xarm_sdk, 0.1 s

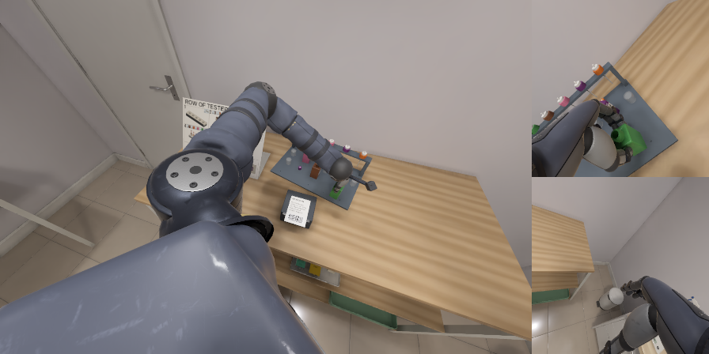R 352 -437 485, 0 0 -100, 100 0 0, 96, tips 15 -12 123, 21 106 124, 4 106 125, -13 107 122, -28 104 102. L 560 325 72, 0 0 -100, -91 -42 0, 31, tips 15 -24 124, 24 -69 126, 6 -69 125, -10 -40 64, -21 -39 58. Base. Head 63 51. Camera 85 68 683, 29 56 -77, 89 -46 0
right.set_servo_cartesian([351.6, -437.1, 485.4, -180.0, 0.0, 90.0])
right.set_gripper_position(850)
right.move_thumb(14.9, -12.0, 123.1)
right.move_index(21.1, 105.7, 124.2)
right.move_middle(3.9, 106.3, 125.3)
right.move_ring(-12.6, 106.7, 121.6)
right.move_little(-28.2, 104.4, 102.2)
left.set_servo_cartesian([560.4, 325.4, 71.8, -180.0, 0.1, -65.5])
left.set_gripper_position(272)
left.move_thumb(15.2, -23.5, 124.2)
left.move_index(23.7, -69.1, 125.6)
left.move_middle(6.3, -69.4, 125.2)
left.move_ring(-9.6, -40.5, 64.1)
left.move_little(-21.1, -39.0, 57.7)
base.move(0.0, 0.0, 0.0)
head.move(62.7, 50.7)

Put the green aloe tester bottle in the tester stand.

right.set_servo_cartesian([351.6, -437.0, 485.5, -180.0, 0.0, 90.0])
left.set_servo_cartesian([559.6, 325.8, 83.2, -179.9, 0.1, -65.5])
left.set_gripper_position(134)
left.move_thumb(18.0, -53.6, 113.6)
left.move_index(21.7, -53.1, 120.6)
left.move_middle(5.7, -54.6, 119.4)
left.move_ring(-9.6, -40.5, 61.2)
left.move_little(-20.1, -39.5, 54.9)
base.move(0.1, 0.0, 0.0)
head.move(62.5, 50.7)
